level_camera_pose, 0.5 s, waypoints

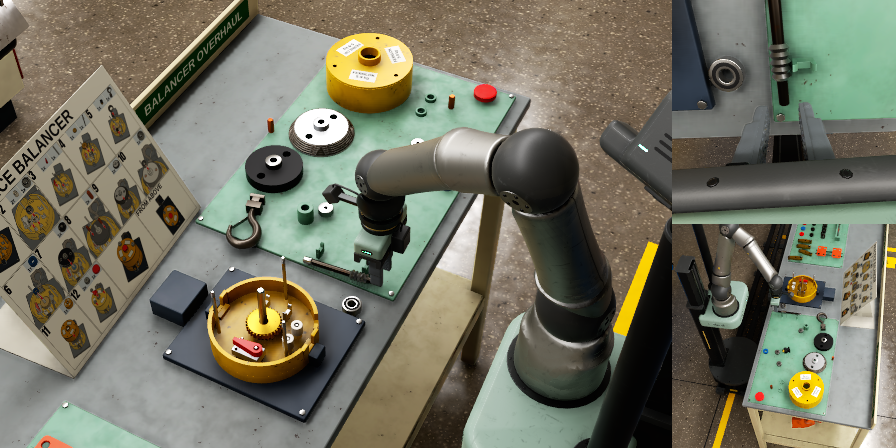R 59 1257 1036, 2 100 -1, 42 0 91, 25. Camera 2236, -1 74 67, 100 1 0
R515814509502600499542500591025

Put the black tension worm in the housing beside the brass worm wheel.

R515821509502600499542500591025
